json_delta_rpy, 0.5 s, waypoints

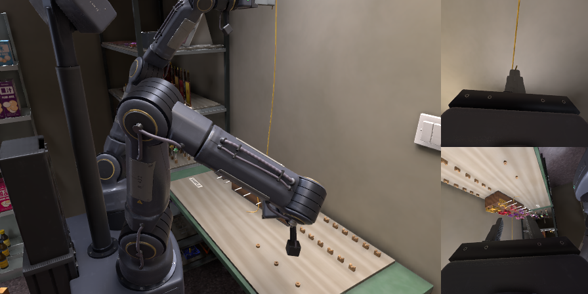R 369 -318 1081, 37 70 -62, -89 46 -1, 50. L 560 -2 1578, 99 -10 -6, 10 99 0, 0. Base. Camera -76 -825 1522, 45 81 -37, 87 -49 -2

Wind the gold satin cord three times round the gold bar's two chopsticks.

{"right": {"position": {"x": -0.8, "y": 0.7, "z": 0.5}, "rotation": {"roll": -0.1, "pitch": 0.0, "yaw": 0.0}}, "left": {"position": {"x": 11.0, "y": -1.3, "z": -162.6}, "rotation": {"roll": 0.8, "pitch": 12.0, "yaw": 2.0}}, "base": {"forward": 0.2, "left": 0.3, "turn_left": 0.0}}
